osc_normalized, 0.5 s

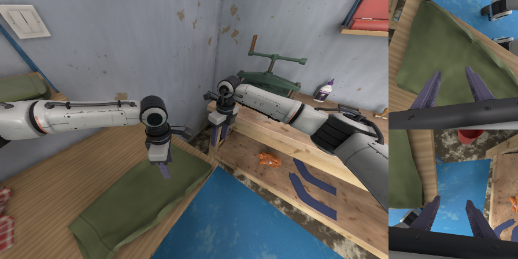R 551 -164 928, 0 0 -100, 57 -82 0, 60. L 426 65 933, 1 0 -100, -100 9 -1, 57. Base. Head -6 43. Camera 153 -9 1376, 73 -7 -68, -10 -100 0

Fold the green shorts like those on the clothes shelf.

[0.003, 0.006, -0.001, 0.000, 0.000, 0.000, 0.06, 0.001, 0.007, 0.000, 0.000, 0.000, 0.000, 0.11, 0.000, 0.000, -0.044, 0.000, 0.000]
